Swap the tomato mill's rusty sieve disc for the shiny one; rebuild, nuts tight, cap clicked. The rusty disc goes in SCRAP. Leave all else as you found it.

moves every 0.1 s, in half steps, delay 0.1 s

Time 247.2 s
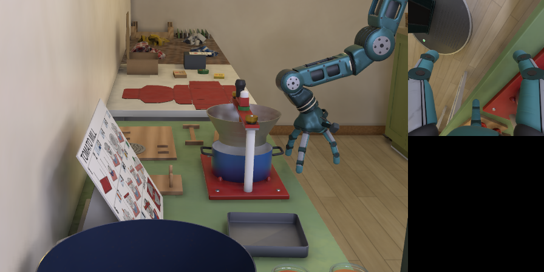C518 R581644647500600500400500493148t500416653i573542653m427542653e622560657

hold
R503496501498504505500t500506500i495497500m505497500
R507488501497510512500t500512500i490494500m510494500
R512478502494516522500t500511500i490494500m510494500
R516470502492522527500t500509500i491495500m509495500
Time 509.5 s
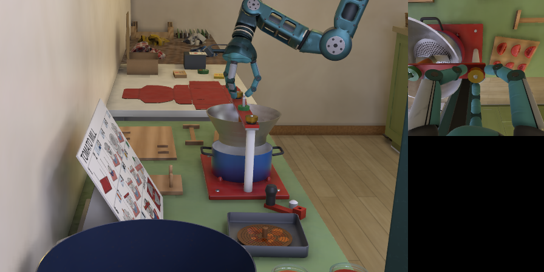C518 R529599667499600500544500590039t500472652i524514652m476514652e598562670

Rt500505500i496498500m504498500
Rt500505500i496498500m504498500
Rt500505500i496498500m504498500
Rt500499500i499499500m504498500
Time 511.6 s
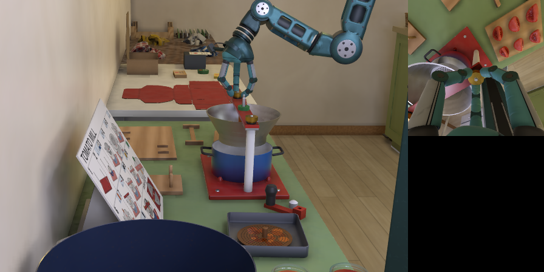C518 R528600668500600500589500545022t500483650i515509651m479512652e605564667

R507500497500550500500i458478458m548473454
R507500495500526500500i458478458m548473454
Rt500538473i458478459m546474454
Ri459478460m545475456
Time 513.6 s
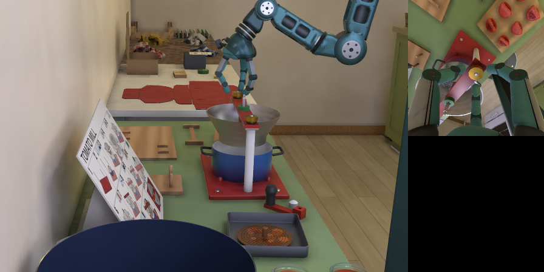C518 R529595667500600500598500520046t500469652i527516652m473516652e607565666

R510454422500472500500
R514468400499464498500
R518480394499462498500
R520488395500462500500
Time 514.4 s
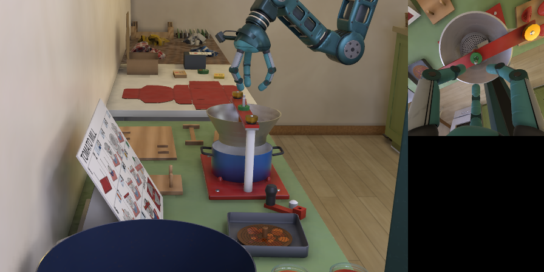C518 R535586629500600501578499563046t500469652i527516652m473516652e602563659

R532510408498460501500
R533514410498460501500
R534518411497462499500
R535522415499462498500
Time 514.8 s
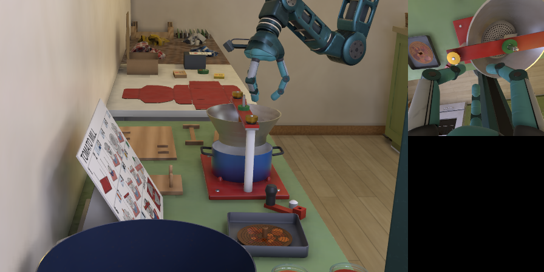C518 R542589610499600500556500583046t500469652i527516652m473516652e602563654

R537526419500460500500
R538530421498460501500
R539536424497460499500
R539542429497460499500
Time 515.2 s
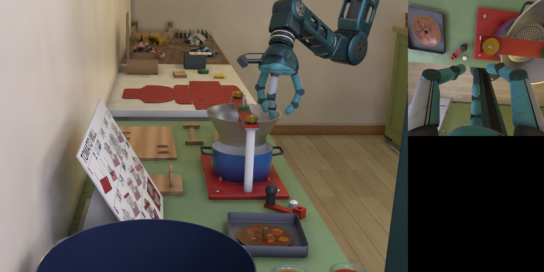C518 R549594593500600501531500595046t500469652i527516652m473516652e602562649

R539546433498460501500
R538552438498462501500
R536560443500462500500
R532570449499460498500
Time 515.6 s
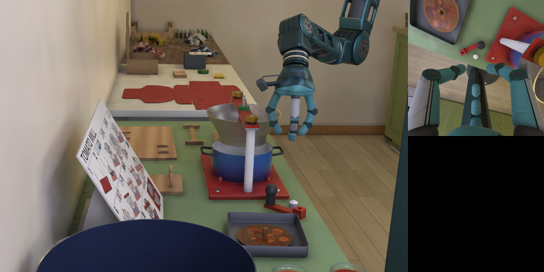C518 R557605579500600500503500600046t500469652i527516652m473516652e602561645

R529578455497460499500
R524588466498460501500
R518594475498462501500
R512590486500470500500
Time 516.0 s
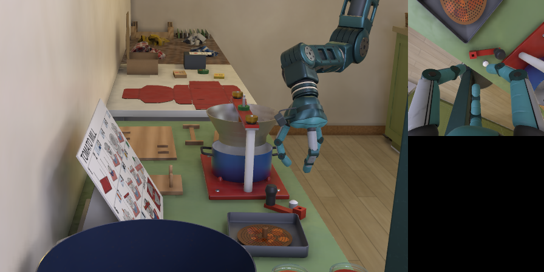C518 R563622571500600500474499597046t500469652i527516652m473516652e600559639

R506576493499480498500
R502546499497490499500
hold
hold
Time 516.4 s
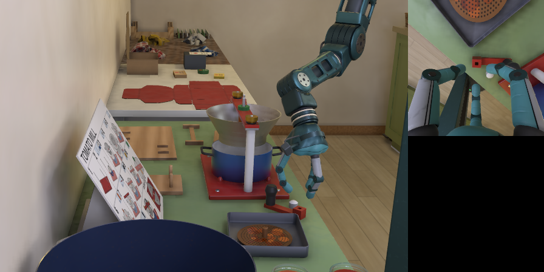C518 R564635569500600500462500593046t500469652i527516652m473516652e596556634

hold
R497524499500504500500
R497546497500506500500
R497554497
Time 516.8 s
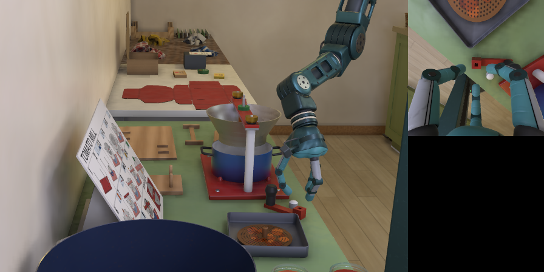C518 R563638569500600500464501593046t500469652i527516652m473516652e596556634

R497548499501502502500
R498536501
R501522502500500500500
R500510500
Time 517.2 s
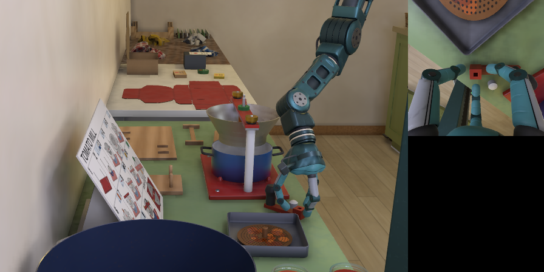C518 R563647569500600500465500594046t500469652i527516652m473516652e592552628

R500504500
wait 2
Rt500502501i499499501m501499501
Rt500504501i497498501m503498501
Rt500504500m504498500
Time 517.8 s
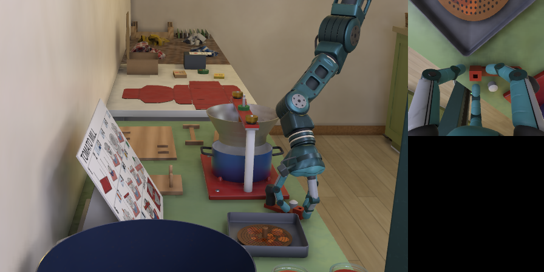C518 R563648569500600500465500594045t500469652i526515652m473516652e590550627

Rt500506500i496498501m505497500
Rt500506500i496497500m505497500
Rt500505500i495497500m505497500
Ri495497500m505497500
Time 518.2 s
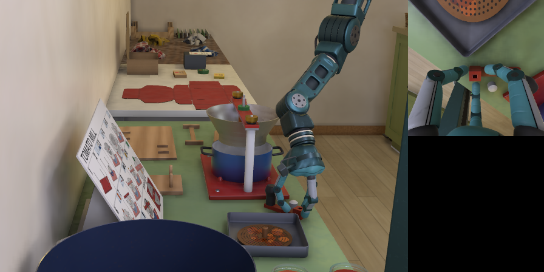C518 R562647569499600500465500594035t500475653i524514653m478513653e590550627

Rt500500499i495497500m505497500
Rm505497500
Ri496498500m505497500
Ri496498500m505497500
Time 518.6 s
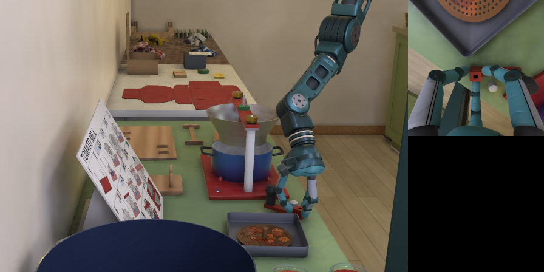C518 R563647569499600500465500594026t500476652i519511652m484509653e590550626

Ri499500500m502499499
Rt500505498i494497497m507496496
Rt500510496i488493494m513492492
Rt500513495i484491491m517490490
hold
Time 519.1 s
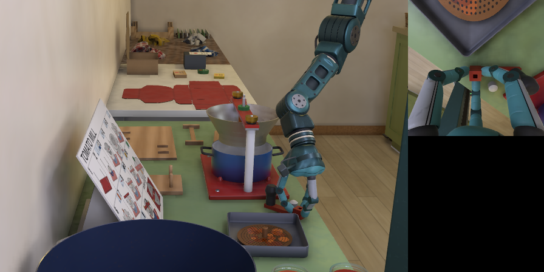C518 R563648569500600500465500594022t500477652i517510652m486508652e590550627

Rm515492491
hold
Rt500507497i490494496m509495495
R500496500
R500474500500502500500t500508497m510495495
R500448500t500507497m509495495
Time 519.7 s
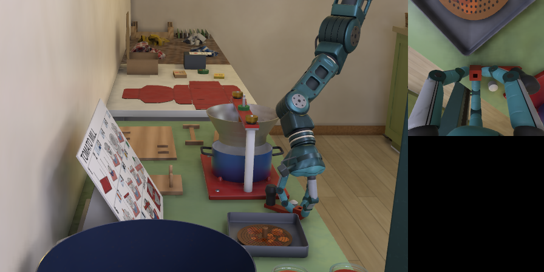C518 R563647569500600500465500594020t500478651i517510652m488507652e590551627

R499418503500506500500
R499396507500510500500t500508497i488493494
R496386511500512500500t500509496i486492492m509495495
R493386514500514500500t500511495i485491491m511494494
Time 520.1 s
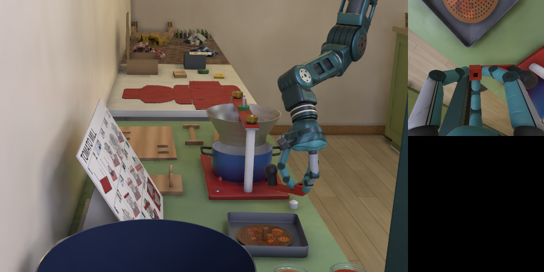C518 R563629570500600500470500595020t500478651i517510652m489506651e598557636

R489386516500516500500i484490491
R487388521502516499500i485490491
R484390529502518499500i485490492
R481392537500522500500i485490491
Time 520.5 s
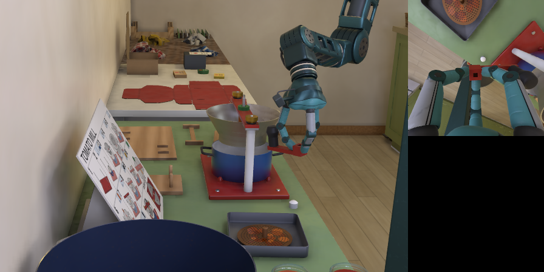C518 R561606574500600500481500598019t500478651i517510652m489506651e600560641

R478396544501524502500
R472402551503526501500i485490491m511495494
R467408560502528499500i485490491m511495494
R464416568500532500500i485489491m511495494
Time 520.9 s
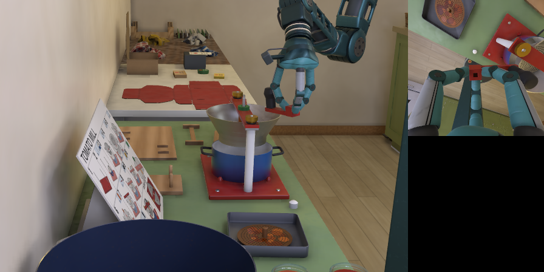C518 R556586584500600500499500600019t500478651i517510652m489506651e598560642

R460428578500534500500i485489491m511495494
R456438584502534499500i485489491m510495494
R451452593502534499500i485489491m510495494
R449466598503534501500i485489491m510495495
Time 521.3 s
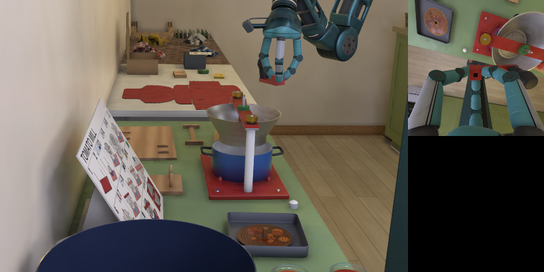C518 R548571600500600499523501597019t500478651i517510652m489506651e593559645

R450484600503532501500i485489491m510495495
R448498601501530502500i485489491m510495495
R451518598500524500500i485488491m510495495
R454532591502516499500i485488491m510495495
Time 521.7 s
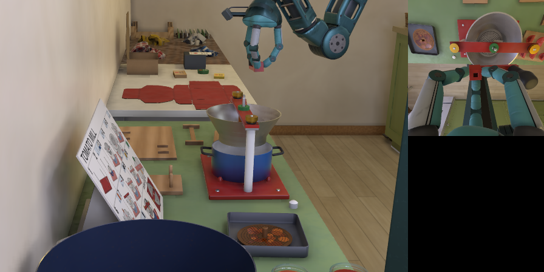C518 R538569621500600499544501590019t500478651i517510652m489506651e589559652

R468546566503506501500i485488491m510496495
R481552537501496502500t501511495i485488490m510496494
R493538514t501511495i485488490m510496494
Rt501511495i485488490m510496494
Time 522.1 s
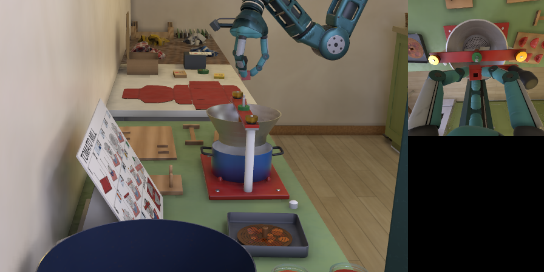C518 R532578634500600499546501589019t500478651i517510652m489506651e592560659

Ri485488490m510496495
Rt501512495i485488490m509496495
R500502500503500501500t501512495i485488490m509496495
R501514502507500506500t501512495i485488490m509496495
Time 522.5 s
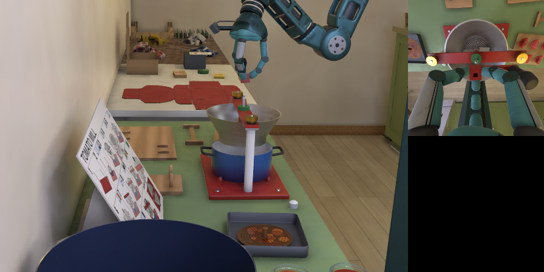C518 R532579634500600500546500589019t500478651i516509651m489506651e593561659

R503528501511502510500t501512495i485487490m509496496
R503534501511502510500t501512495i485487490m509496496
R503530501508502508500t501512495i485487490m509497496
R502524499t501512495i485487491m509496496
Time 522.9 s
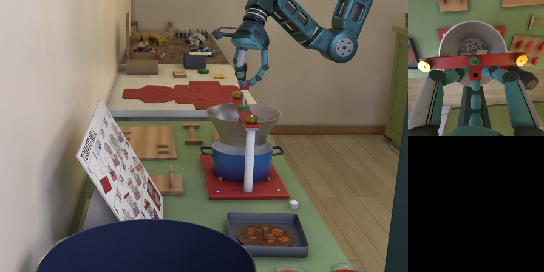C518 R532585634494600506547497588019t500478651i516509651m489506651e597562659

R500518500501500502500t501512495i486487491m509497496
R498516501t501512495i486487491m509497496
R500514500t501512495i485487490m509497496
R500512500t501512495i485487490m509497496
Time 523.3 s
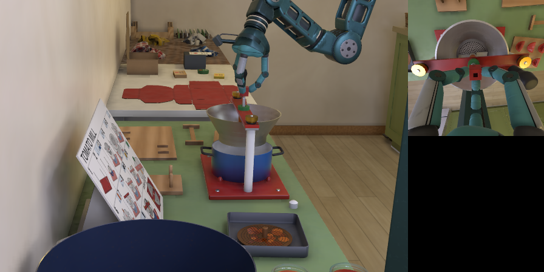C518 R532589634493600507547497588019t500478651i516510652m489506651e600563659

R500512500t501512495i485487490m509497496
R500512500t501512495i485487490m508497496
R500514500t501512495i485487490m508497496
R500516500t501512495i485487490m508497496
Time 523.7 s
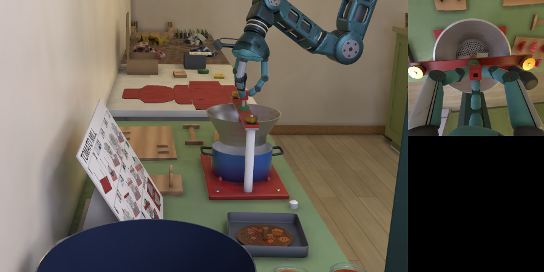C518 R532591634493600507548497588019t500478651i516510652m489506652e602563660

R500516500t501512495i485487490m508497496
R500516500t501512495i485486490m508497496
R501516502t501512495i485486490m508497497
R501512502t501512495i485486490m508497497
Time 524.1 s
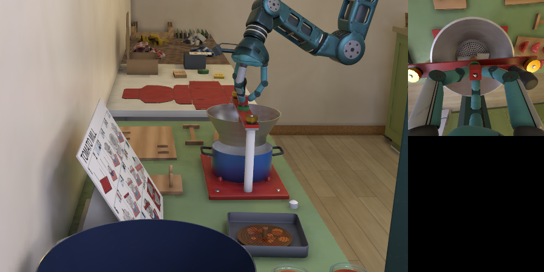C518 R532595634493600507547497588019t500478651i516509652m489506652e603564660

R500504500t501512495i485486490m508498497
Rt501512495i485486490m508498496
Rt501512495i485486490m508498496
R500502500t501510496i488489492m506498497
Rt500504498i495496497m502499499
Rt500499500i501500500m500500501
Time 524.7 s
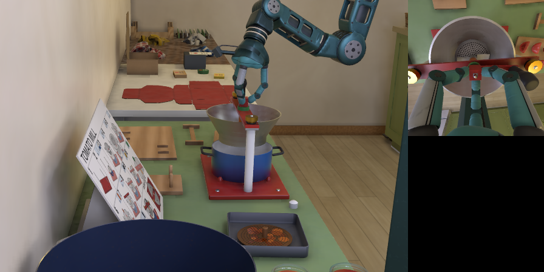C518 R532596634493599507547497588019t500478651i516509651m489506652e604564660

Rt500499500m499501500
Rt500498500i501501500m498501500
Rt500498500i501501500m498501500
Rt500495500i504502500m494503500
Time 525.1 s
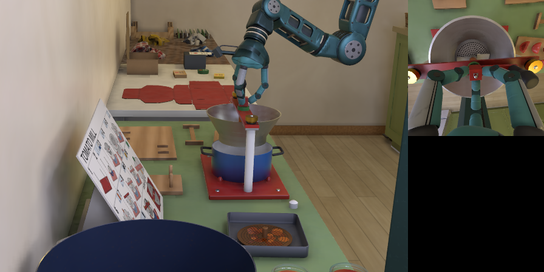C518 R532596634493599507548497588023t500476651i519511652m487507652e604564660

Rt500490500i509505500m487508500
Rt500492501i509505501
Rt500497501i506503501m490506501
Rt500501501
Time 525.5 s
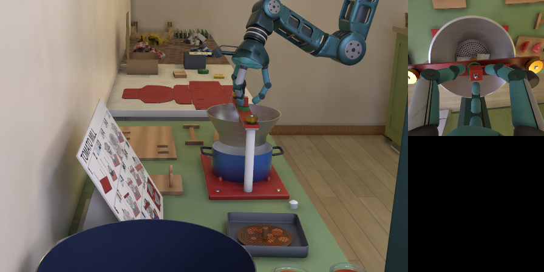C518 R532596634493599507547497588044t500467652i526515652m476514652e604564660

R500498500
R500494500499500498500
R498482501493500494500
R498466501488500488500
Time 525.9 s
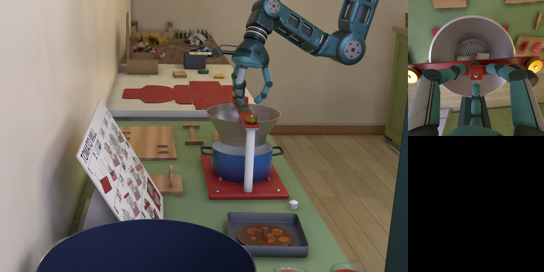C518 R532595634494600507547497588046t500469653i527516653m473516653e603564660

R504450485489506490500
R514442466495512493500
R530460437499506498500
R540486415500496500500
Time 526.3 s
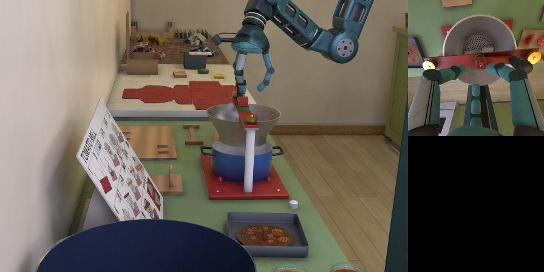C518 R534585629500600501552500586046t500469653i527516653m473516653e598562659

R547512406500486500500
R546530409499480498500
R546544415499476498500
R545552422498472501500
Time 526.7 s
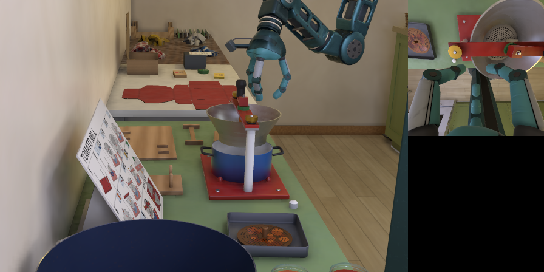C518 R543589610500600501542499591046t500469653i527516653m473516653e601563654

R545560428498470501500
R545568433497470499500
R543574438497470499500
R538580442498470501500
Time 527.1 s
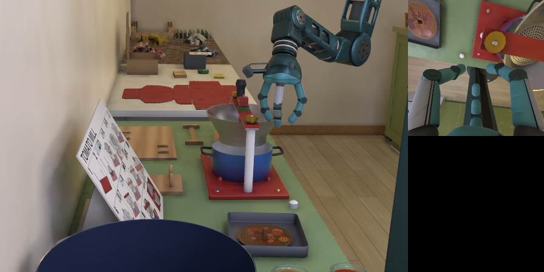C518 R552602596500600501522499597046t500469653i527516653m473516653e605563652

R533588451498472501500
R530592459498472501500
R524598470498474501500
R517598478498478501500
